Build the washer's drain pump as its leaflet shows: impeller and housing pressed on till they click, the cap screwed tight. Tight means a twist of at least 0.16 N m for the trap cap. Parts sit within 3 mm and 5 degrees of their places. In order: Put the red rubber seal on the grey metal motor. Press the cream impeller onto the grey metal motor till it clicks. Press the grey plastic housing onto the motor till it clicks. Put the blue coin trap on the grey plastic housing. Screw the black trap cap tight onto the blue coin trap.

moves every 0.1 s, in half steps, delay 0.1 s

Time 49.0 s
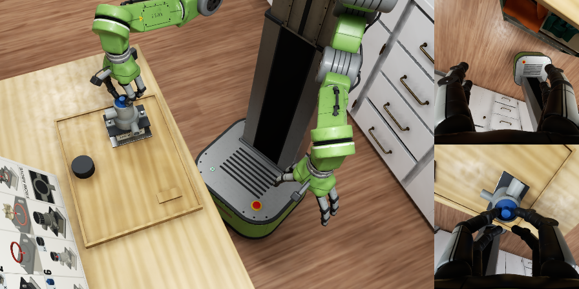C558 R451734441500600499421500562023t518480647i518520647m482517646r482484646e500692497 L567739370500600500426500567126t518574647i518426647m482426647r482574647e586700441

hold
Rm500501500
hold
R502496501500502500500t500498500i500503500m500503500r500496500
R497478497500504500500t500492500i500508500m500509500r500491500
R490460487500508500500t500487500i500514500m500514500r500486500
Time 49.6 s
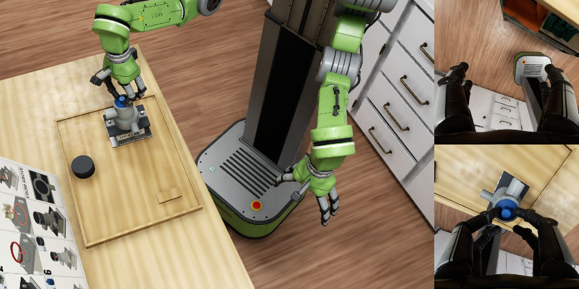C558 R451734440500600500422500562024t519479647i518520647m482520646r482480646e500692496 L567739370500600500426500567126t518574647i518426647m482426647r482574647e586700441

R468470458500514500500t500483500i500517500m500517500r500483500
R447492430500520500500m500513500r500487500e446476434
R434516414500522500500i500508500
R431532411499522502500
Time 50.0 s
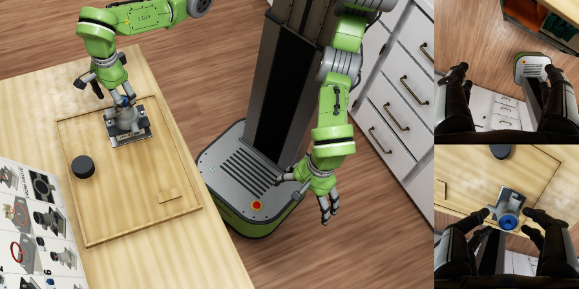C558 R443730430501600500429500571058t519462647i518537647m482537646r482463646e493687488 L567739370500600500426500567126t518574647i518426647m482426647r482574647e586700441

R432540413499522502500
R435542415497522503500
R443552422497520503500
R450568432496518502500
